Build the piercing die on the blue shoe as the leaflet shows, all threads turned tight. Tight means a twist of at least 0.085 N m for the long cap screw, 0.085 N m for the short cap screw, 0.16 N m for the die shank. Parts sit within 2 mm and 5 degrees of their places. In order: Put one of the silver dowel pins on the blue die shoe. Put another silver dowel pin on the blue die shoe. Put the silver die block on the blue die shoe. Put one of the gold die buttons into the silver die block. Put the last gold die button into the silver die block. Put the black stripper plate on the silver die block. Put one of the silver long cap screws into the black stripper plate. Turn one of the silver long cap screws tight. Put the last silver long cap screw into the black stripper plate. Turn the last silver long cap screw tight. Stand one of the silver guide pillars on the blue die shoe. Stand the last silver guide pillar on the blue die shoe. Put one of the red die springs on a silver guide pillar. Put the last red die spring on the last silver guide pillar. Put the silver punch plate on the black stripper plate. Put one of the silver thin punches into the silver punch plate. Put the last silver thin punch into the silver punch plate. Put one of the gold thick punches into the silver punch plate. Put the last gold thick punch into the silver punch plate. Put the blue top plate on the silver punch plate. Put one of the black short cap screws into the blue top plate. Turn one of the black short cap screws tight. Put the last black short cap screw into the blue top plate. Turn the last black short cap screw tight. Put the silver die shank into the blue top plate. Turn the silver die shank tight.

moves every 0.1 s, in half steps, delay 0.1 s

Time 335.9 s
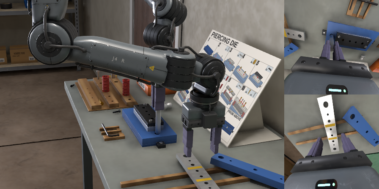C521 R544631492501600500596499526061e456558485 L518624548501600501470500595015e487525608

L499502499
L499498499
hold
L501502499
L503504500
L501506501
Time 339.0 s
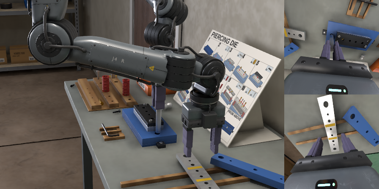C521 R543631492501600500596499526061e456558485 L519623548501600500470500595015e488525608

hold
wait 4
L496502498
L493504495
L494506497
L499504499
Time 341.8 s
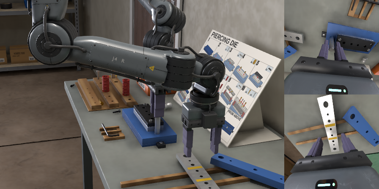C521 R543631492501600500596499526061e456558485 L518629547501600500470500595025e486527606

L500488500
L500470500
L498452507500500500503
L495440518e514478542
L487448545500500500504e509482563
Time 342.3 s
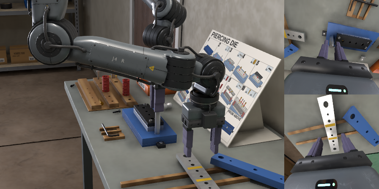C521 R544631492501600500596499526061e456558485 L517623547501600500470500595024e487526609

L474472578e493492590
L466492605
L462500616
L462502616500500503503
L461504617e453486606
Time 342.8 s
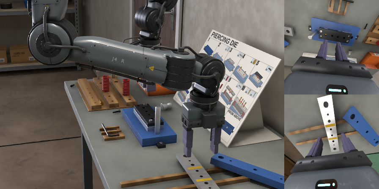C521 R543631492501600501596499526061e456559485 L511616569502600500470500595028e484523634

L461502617e447478602
L462502616e441476598
L464502614e434474591
L462502616e430470586
L462502616e426466579
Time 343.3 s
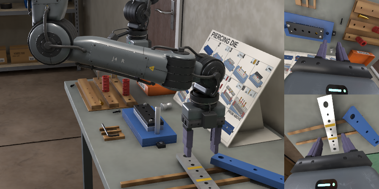C521 R543631492501600501596499526061e456558485 L501616602501600500470500595031e469518661

L462502616e423466570
L462502616e422462563
L462504616e423462555
L464502614e423462546
L464502614e428460539
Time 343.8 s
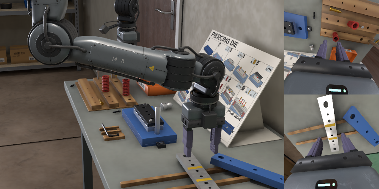C521 R543631492501600501596499526061e456558485 L490617637500600500470500595031e444506682

L462502616e434462531
L462502616e437464526
L464502612e444468519
L466500605e453474513
L470500592e463480510
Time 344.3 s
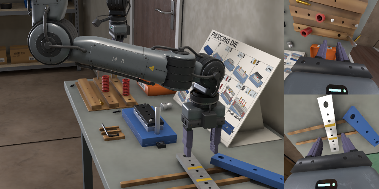C521 R543631492501600501596499526061e456558485 L481617665500600500470500595031e430498688

L477502575e476484506
L483502556
L488500538500500500500
L493500520
hold
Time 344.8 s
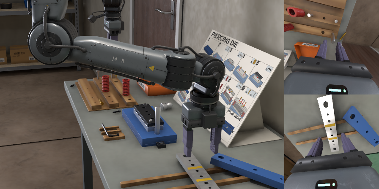C521 R543631492501600500596499526061e456558485 L475617684500600500470500595031e424494690

hold
L500500500
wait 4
L503514500
L506528500
L506536497
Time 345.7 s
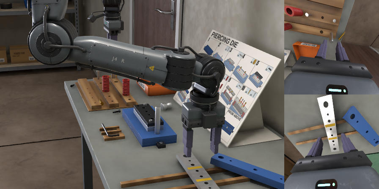C521 R543631492501600500596499526061e456558485 L475620685500600500470500595031e425496689

L503536500
L501534501
L499530501
L501522499
L500514500
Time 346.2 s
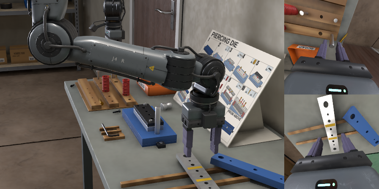C521 R543631492501600500596499526061e456558485 L476628685500600500470500595031e429501688

L500506500
L500502500
hold
L500500500500500500469
hold
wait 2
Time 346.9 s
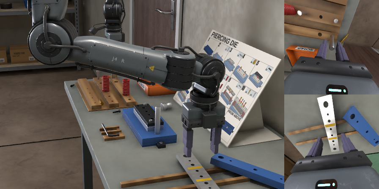C521 R543631492501600500596499526061e456558485 L476630685500600500470500595031e429502687

hold
hold
hold
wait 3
L500482500
L500460500
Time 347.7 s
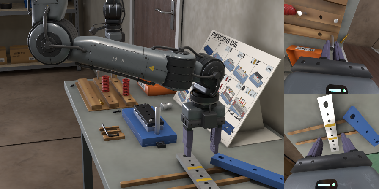C521 R543631492501600500596499526061e456558485 L476630685500600500470500595015e429502687

L501438499
L505426490
L511428471
L516440447
L525460420e517494501
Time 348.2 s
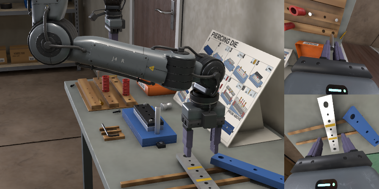C521 R543631492500600501596499526061e456558485 L477614682500600500470500595015e423494690

L533478402e536506497
L534488393e550516492
L535490390
L535490390
L535490390
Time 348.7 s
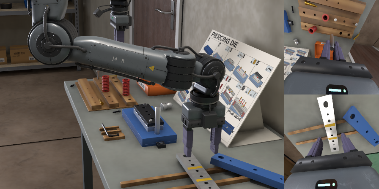C521 R543631492501600500596499526061e456558485 L485607656500600500470500595015e433496689

L535490390
L535490390e581530464
L535490390e584528456
L536488391e584528447
L536490391e585528439
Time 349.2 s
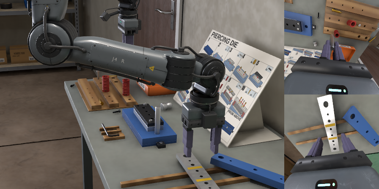C521 R543631492501600500596499526061e456559485 L494605625500600500470500595015e454505679

L533494394e579528433
L528508406e567526434
L523524422
L518542446
L511554465
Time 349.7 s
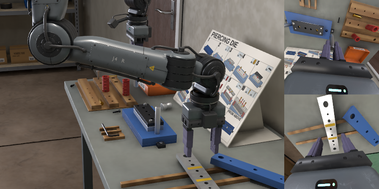C521 R544631492501600500596499526061e456558485 L502606599500600500470500595015e473513661

L504556483
L502552493
L501540499
L500526500
L500512503
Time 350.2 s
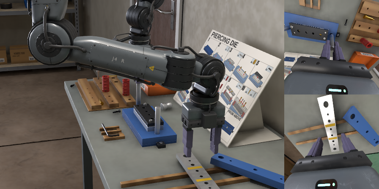C521 R543631492501600500596499526061e456558485 L504621593500600500470500595015e474521654

hold
hold
hold
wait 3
L503504497
L506510497
